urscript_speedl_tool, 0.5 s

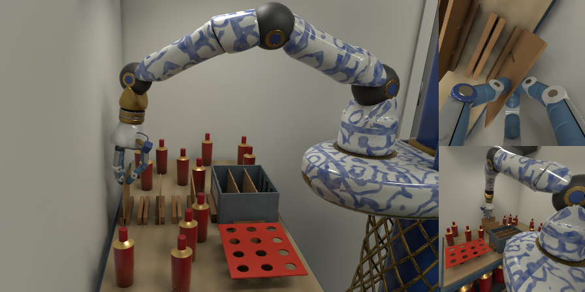R -220 373 863, -13 99 -2, -98 -13 -14, 0, tips 0 -10 146, 6 4 146, -5 4 146. Base. Camera 485, 1 31 95, 100 -4 0

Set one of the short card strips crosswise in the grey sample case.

speedl(in_tool([0.002, -0.037, -0.172, 0.01, 0.01, -0.31]), a=5)
rq_move(241)
set_thumb([0.000, 0.000, 0.000])
set_index([0.000, 0.000, 0.000])
set_middle([0.000, 0.000, 0.000])
set_base([0.000, 0.000, 0.000])
